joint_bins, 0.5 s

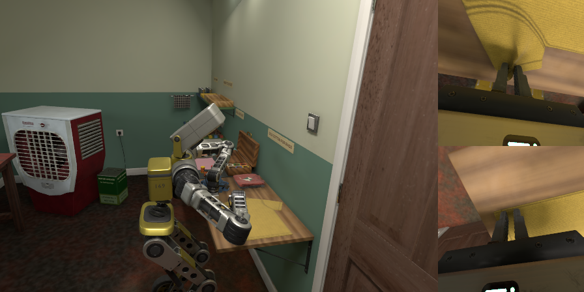R joints 71 61 -89 138 -108 86 -103, 283 -196 766, 0 0 -100, -1 100 0, 12. L joints 89 18 -110 138 -106 77 -58, 210 48 764, 0 0 -100, 2 -100 0, 13. Torso joints 300. Base. Camera -30 -1246 1570, 19 93 -31, 98 -19 3

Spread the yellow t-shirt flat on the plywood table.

127 125 127 127 126 128 130 12 128 127 128 127 129 129 128 14 128 128 128 128
